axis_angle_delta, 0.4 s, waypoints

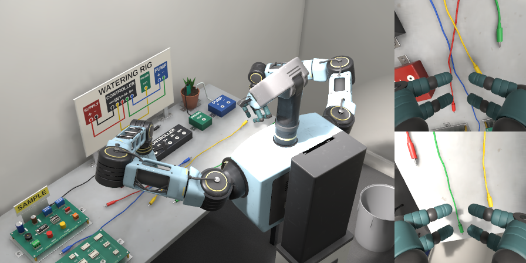R 503 -277 82, 0 -1 -100, 100 0 0, 20, tips 19 -18 109, 19 18 109, -19 18 109, -19 -18 109. L 471 243 79, 0 -1 -100, -100 8 0, 21, tips 19 19 109, 19 -18 109, -19 -18 109, -19 18 109. Base. Camera -693 793 1340, 64 -42 -64, -56 -82 -2

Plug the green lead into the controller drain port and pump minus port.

right position: -0.3 -0.5 0.0; rotation: 0.88 -0.47 -0.09 0.3; gripper: 2.1; thumb: 0.0 0.0 0.0; index: 0.0 0.0 0.0; middle: 0.0 0.0 0.0; ring: 0.0 0.0 0.0
left position: -0.2 -0.5 0.3; rotation: 0.82 -0.56 -0.07 0.4; gripper: 2.1; thumb: 0.0 0.0 0.0; index: 0.0 0.0 0.0; middle: 0.0 0.0 0.0; ring: 0.0 0.0 0.0
base: -2.6 -8.6 5.7
